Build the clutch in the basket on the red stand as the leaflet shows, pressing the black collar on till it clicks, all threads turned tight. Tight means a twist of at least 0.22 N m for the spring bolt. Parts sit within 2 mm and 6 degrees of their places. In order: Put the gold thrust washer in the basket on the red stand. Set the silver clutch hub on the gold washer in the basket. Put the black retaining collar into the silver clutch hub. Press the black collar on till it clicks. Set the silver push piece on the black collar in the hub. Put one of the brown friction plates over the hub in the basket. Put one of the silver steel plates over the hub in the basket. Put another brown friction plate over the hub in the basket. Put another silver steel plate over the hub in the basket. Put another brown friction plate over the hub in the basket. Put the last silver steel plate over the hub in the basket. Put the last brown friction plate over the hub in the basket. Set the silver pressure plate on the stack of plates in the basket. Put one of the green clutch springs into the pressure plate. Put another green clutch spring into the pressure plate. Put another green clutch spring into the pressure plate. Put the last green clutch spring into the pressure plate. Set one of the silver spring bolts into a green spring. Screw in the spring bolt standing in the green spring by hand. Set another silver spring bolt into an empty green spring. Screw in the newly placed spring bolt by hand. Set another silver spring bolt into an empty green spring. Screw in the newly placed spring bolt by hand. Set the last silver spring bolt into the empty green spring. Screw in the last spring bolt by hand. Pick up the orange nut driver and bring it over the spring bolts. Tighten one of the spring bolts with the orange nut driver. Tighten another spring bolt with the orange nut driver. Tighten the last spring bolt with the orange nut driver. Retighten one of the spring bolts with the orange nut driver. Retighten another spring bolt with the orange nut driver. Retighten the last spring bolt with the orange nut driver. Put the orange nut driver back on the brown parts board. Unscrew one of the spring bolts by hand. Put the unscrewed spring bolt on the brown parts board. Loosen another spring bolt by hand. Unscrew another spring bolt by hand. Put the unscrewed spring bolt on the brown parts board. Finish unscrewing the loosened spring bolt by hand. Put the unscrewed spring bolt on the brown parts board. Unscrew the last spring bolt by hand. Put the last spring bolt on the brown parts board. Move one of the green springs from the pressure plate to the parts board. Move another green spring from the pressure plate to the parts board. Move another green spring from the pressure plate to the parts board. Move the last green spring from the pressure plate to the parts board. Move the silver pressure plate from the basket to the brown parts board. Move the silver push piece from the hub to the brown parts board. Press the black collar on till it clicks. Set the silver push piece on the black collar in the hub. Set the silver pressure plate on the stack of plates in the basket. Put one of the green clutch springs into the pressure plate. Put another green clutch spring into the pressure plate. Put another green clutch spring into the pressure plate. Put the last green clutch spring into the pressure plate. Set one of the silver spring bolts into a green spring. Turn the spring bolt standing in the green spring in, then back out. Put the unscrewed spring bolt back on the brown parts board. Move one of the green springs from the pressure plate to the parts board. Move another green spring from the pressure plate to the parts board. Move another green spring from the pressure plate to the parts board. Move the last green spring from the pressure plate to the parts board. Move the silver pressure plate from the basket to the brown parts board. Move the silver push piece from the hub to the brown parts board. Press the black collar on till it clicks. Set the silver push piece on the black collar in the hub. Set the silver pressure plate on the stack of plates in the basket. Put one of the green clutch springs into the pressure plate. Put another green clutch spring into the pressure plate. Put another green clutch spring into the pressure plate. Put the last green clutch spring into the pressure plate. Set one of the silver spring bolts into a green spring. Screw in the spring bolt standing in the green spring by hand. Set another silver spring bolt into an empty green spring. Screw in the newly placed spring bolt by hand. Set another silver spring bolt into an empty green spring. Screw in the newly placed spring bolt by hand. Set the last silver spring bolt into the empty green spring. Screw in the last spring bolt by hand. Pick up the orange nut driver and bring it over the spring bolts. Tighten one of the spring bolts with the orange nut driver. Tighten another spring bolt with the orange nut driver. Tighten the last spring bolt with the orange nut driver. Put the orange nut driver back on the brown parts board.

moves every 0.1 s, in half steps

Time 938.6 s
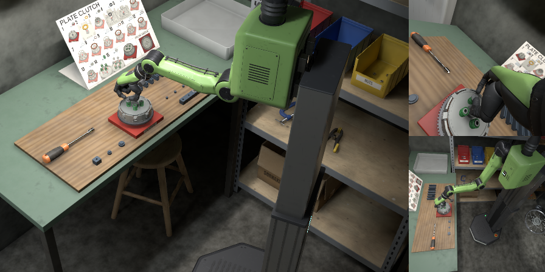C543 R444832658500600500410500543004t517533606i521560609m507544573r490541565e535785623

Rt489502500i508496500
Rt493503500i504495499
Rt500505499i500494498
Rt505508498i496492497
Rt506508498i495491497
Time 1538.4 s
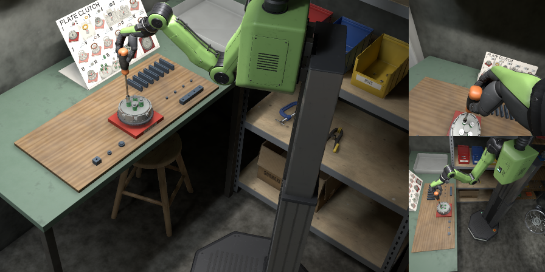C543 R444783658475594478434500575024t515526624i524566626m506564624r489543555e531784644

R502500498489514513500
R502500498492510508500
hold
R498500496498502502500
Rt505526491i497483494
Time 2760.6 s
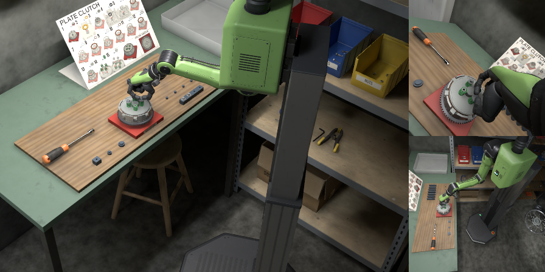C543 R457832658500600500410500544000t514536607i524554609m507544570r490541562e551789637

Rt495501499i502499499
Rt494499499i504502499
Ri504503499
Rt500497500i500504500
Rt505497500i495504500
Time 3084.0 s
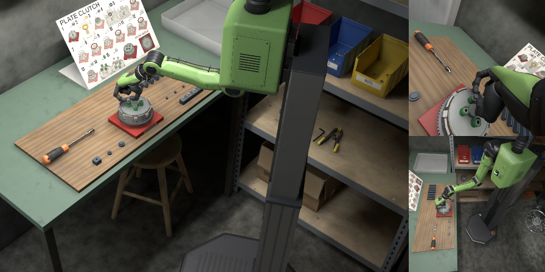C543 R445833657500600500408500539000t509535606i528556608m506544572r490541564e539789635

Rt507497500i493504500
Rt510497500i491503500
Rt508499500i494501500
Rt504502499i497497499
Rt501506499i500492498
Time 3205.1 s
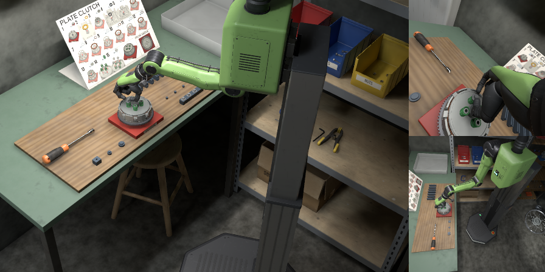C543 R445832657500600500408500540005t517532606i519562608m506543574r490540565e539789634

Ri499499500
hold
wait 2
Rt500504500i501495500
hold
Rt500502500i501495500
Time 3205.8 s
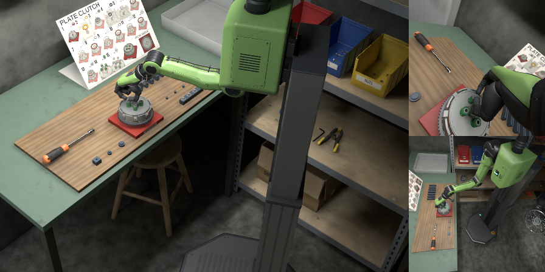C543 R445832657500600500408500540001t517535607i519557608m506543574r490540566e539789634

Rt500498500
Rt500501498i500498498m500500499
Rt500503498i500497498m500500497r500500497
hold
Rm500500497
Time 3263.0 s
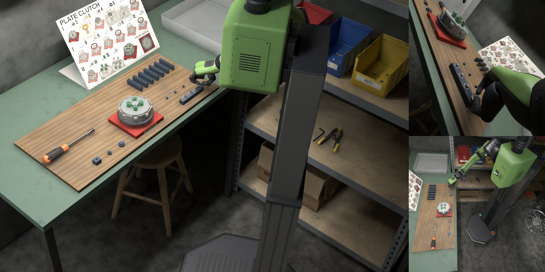C543 R511850705484596522402482508000t517536606i519556608m506545563r490543556e591756675

R502504498500500500500
R502504496
R502502498498502498500
R502500498496506498500
R500500500494512498500
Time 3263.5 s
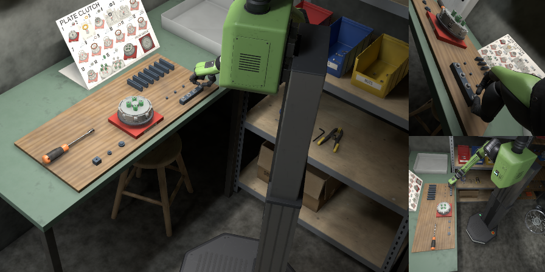C543 R512851704485597521402483512000t517536606i519556608m506545563r490543556e591757674

R500500502492516498500
R498500502490518499500
R498500500492518498500
R498500500492518498500
R500500502492518498500
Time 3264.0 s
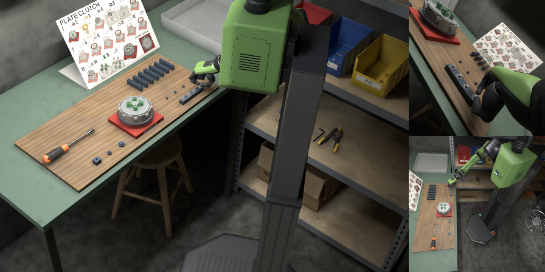C543 R512851705490598515405486528000t517536606i519556608m506545563r490543556e590757674

R500498502492518498500
R498500502492518498500
R498500502494518498500
R498502502494518498500
R498502502494520496500
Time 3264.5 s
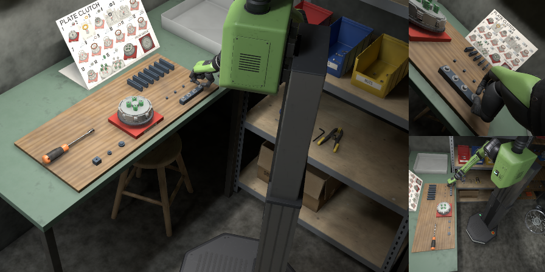C543 R512851705493599510411490544000t517536606i519556608m506545563r490543556e590758674

R498502500494520496500
R498500500496518496500
R498500500496518498500
R500500502496520498500
R500502500496520498500
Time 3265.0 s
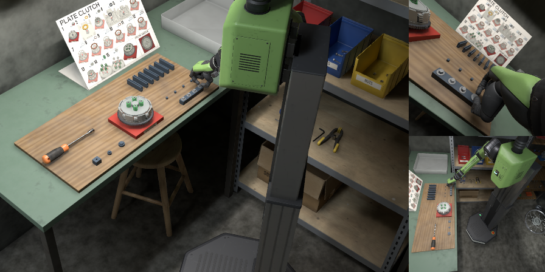C543 R512851705497600506420494559000t517536606i519556608m506545563r490543556e589759673

R500500500496518498500
R500500500496518498500
R500498502496520498500
R500500500496520498500
R500498500496520498500
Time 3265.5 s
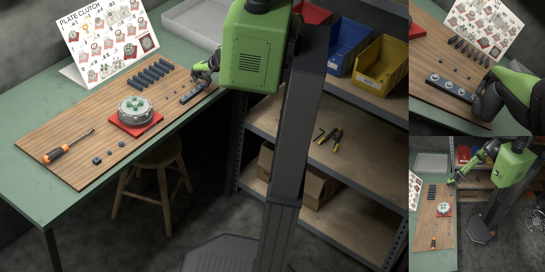C543 R512851705499600502431498572000t517536606i519556608m506545563r490543556e588761672

R500498500496520498500
R500498500496518498500
R500502500498512500500
R500504500498508500500
hold
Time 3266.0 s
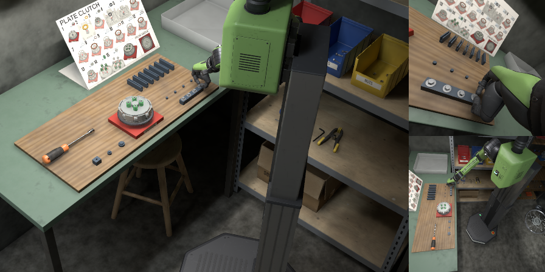C543 R512852705500600500440500580000t517536606i519556608m506545563r490543556e587762671

hold
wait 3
R500502500
R500504500
hold
Rt501503498i501496498
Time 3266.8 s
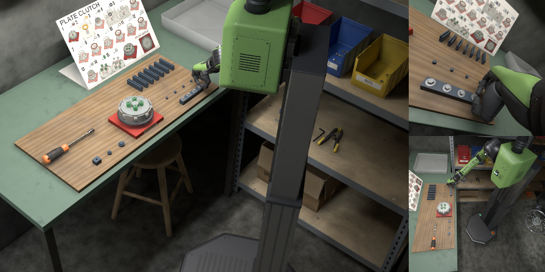C543 R512852705500600500440500580000t517536606i519556608m506545563r490543556e587763671

Rt500501499i500499499
Rt500499500i500501500
Rt500498500i500503500
Rt500496501i500504500
Rt500496500i499506500m500499504r500498504
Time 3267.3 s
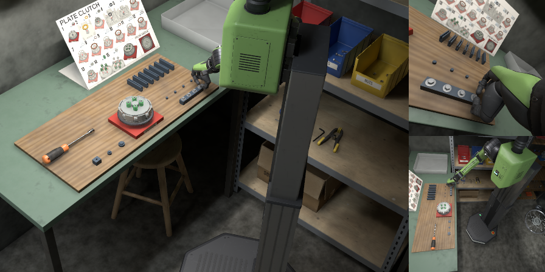C543 R512852705500600500440500580003t518534606i519558607m506545563r490543556e587763671

Rm500499507r500497506
Rm500499507r500498508
R500498498m500500506
R500490498500502500500m500500502r500500504
R500478500500504500500m500500502
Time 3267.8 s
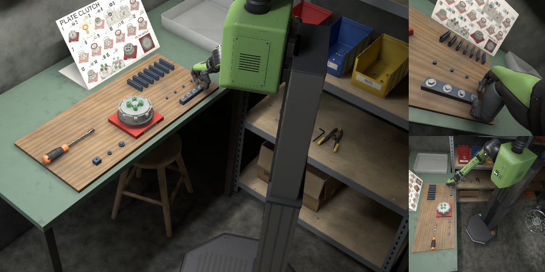C543 R512852705500600500440500580007t518531606i518563608m506543572r490540564e587763671

R500464502502506498500m500500502
R500456500r500500501
R500462498504500498500
R500474498504496498500
R500488498502496498500
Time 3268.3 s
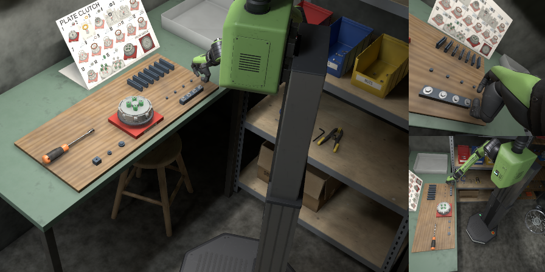C543 R512843705502600502442499581007t518531606i518563608m506543574r490540566e589756677

hold
hold
Ri500500501
Rt500497505i498505506
Rt500486514i497517515
Rt500472518i497532516
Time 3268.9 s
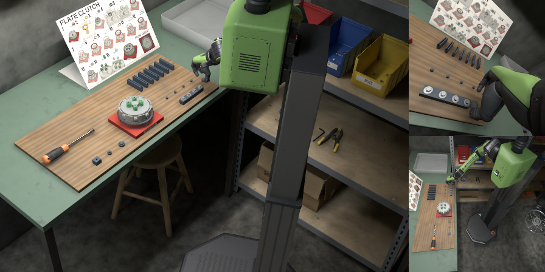C543 R512842705502600502441499581022t518522616i515575620m506543574r490540566e589755677

Rt500464512i499535508
Rt499471503
Rt498484498i501510498
Rt498494498
hold
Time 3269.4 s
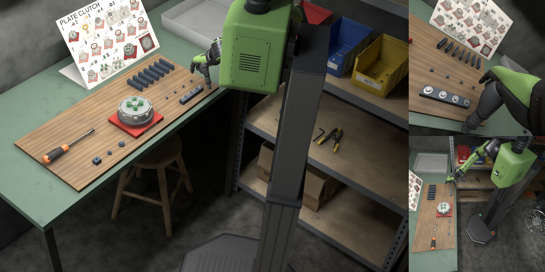C543 R512842705502600502441499581071t516488623i515605624m506543574r490540566e589755677

hold
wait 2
R489498491500498500500t500514502i500485502
R473496481500496500500t500518502i500482502
R448492465502492502500i500484501
R429486452502488502500t500511500i500488500
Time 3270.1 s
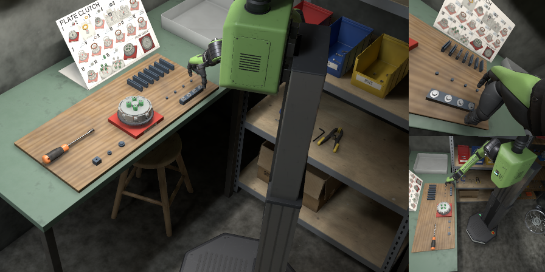C543 R507842702501600503439498579047t516504625i515588626m506543574r490540566e587760674

R415482441502484502500t500512500i500489500
R408480437502484500500t500513500i500488500
R406478437500484500500t500511500i500488500
R406476437500482502500t500509500i500488500
R406476437498482502500t500509500i500495500
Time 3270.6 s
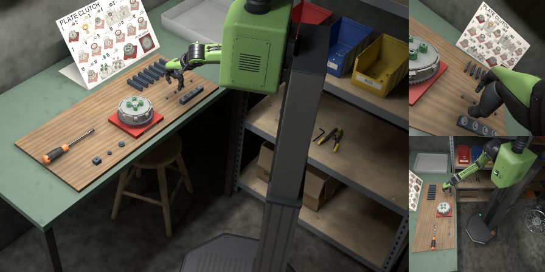C543 R484836686500600504428497569022t515520625i515570626m506543574r490540566e575776661

R406474437498482500500t500502500
R406472437498482498500t500504499i500493499m500500499r500500499
R406470439496482500500t499503500i499497500m500500501r501500500
R413472443496482500500t500504499i500497499m500500501r501500500
R421474446496482498500t500508498i501494498m500500498r500500498
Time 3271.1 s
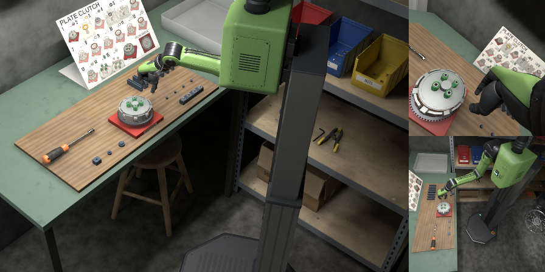C543 R460829671500600502418499557012t515527624i515565625m506543574r491540566e554787647

R440478459496486498500t500501500i500501500m500501500r499500500
R460484472498492500500
R483494487m500500502
R494498494
R500500498500500500500
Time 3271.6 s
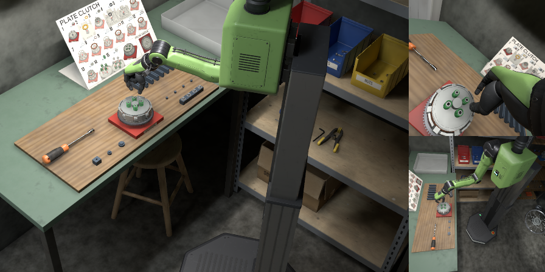C543 R451826665500600500414500551012t515528624i515566625m506543574r490540566e544788642

hold
hold
hold
hold
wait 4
R498512494500496500500t500501500i500499500
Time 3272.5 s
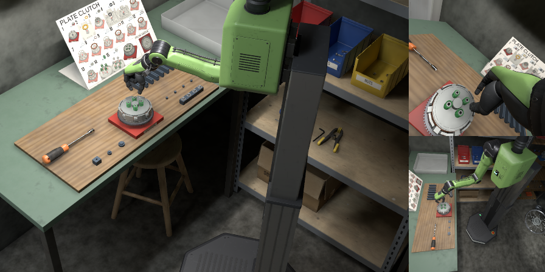C543 R451826665500600500414500551012t515528624i515566625m506543575r490540566e544788642

R495522490500494500500
R495528488500494500500
R496526492500496502500
R498522496500496502500
R500516498500498500500
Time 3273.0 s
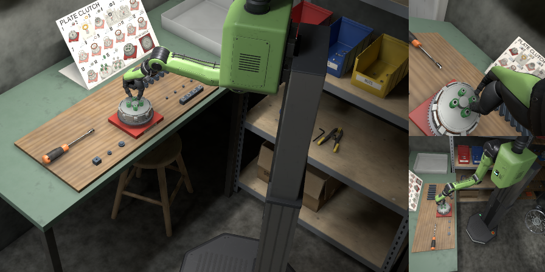C543 R450832663500600500412500547011t515529624i515565625m506543575r490540566e544789639

R500508500
R500504500
hold
hold
Rt500504500i500496500
Rt500505500
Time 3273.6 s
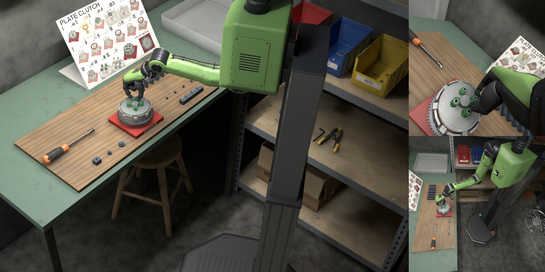C543 R450833663500600500412500547009t515529624i515564625m506543575r490540566e544789639

Rt500505500i500495500
Rt500505500i501495500
Rt500502499i500498499
Rt501506498i501495498m500500498r500500499
Rt501508497i501493497m500500497r500500497
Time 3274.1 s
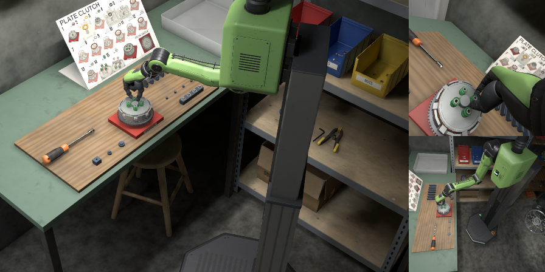C543 R450833663500600500412500547004t515533624i516561625m506543574r490540566e544789639

Ri501493498m500500497
Rm500500497r500500497
Rm500500497r500500497
Ri501493498m500500497
Rt501508498m500500497r500501497
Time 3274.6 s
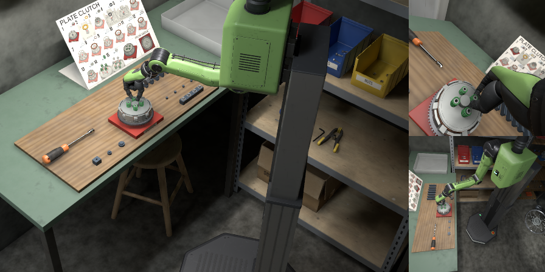C543 R450833663500600500412500547004t515533624i516560625m506544569r490540561e544789639

Rm500500497
Rm500500497r500501497
hold
R500498500m500500497r500501498
R500494500
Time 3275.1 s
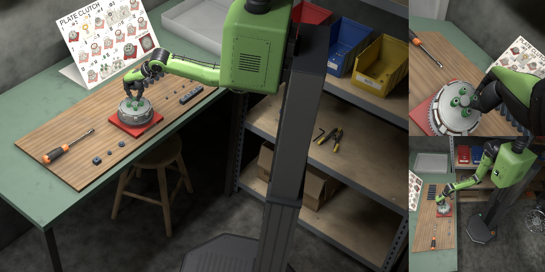C543 R450833663500600500412500547004t515533624i516560625m507544565r490542557e544789639

R500490500
R500488500m500501498r500501499
R500486500
R500486500500502500500
R500486500
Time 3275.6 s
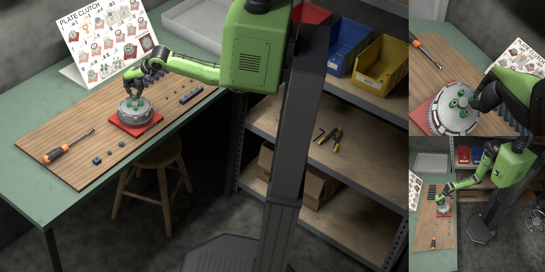C543 R450830663500600500412500547004t515534624i516560625m507545562r490543556e544789639

R500486500
R500486500
R500486500
R500488500
hold
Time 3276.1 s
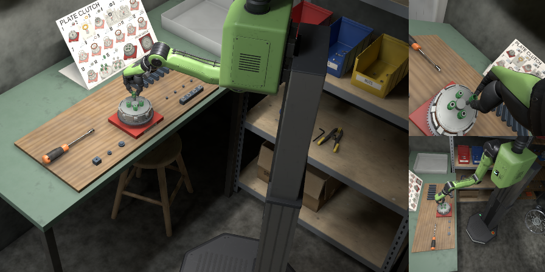C543 R450826663500600500412500548004t515534624i516560625m507545562r490543556e544789640

hold
hold
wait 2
R508500504500502500500
R523502509502504500500
R545508518504506500500
